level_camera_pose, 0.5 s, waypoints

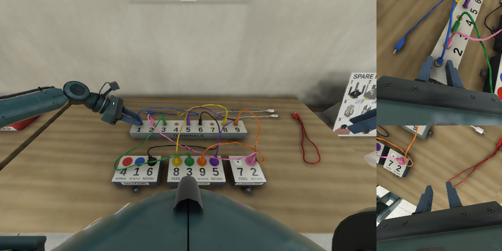R 413 216 216, -23 94 27, 75 0 66, 30. L -217 365 389, 67 72 17, 25 0 -97, 30. Base. Head 0 46. Camera 432, 0 72 70, 100 0 0
R603554304477594527575500566030 L446591347567572517525500403030 B500500500 E500500

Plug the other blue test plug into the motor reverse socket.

L442573349543588521520513403030 E501500
